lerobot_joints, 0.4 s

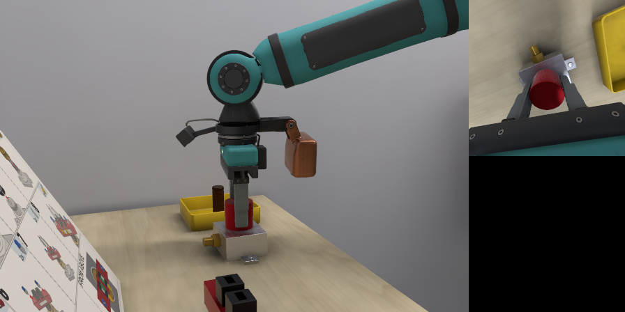R joints 45 -8 116 0 72 167, 410 -350 63, 0 0 -100, -54 -84 0, 46. Camera 873 197 301, -63 -75 -19, -77 64 -2
{"j1.pos": 45.0, "j2.pos": -8.5, "j3.pos": 116.5, "j4.pos": 0.0, "j5.pos": 72.0, "j6.pos": 167.3, "grip.pos": 42}

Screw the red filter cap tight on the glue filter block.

{"j1.pos": 45.0, "j2.pos": -8.5, "j3.pos": 116.3, "j4.pos": 0.0, "j5.pos": 72.2, "j6.pos": 167.3, "grip.pos": 54}
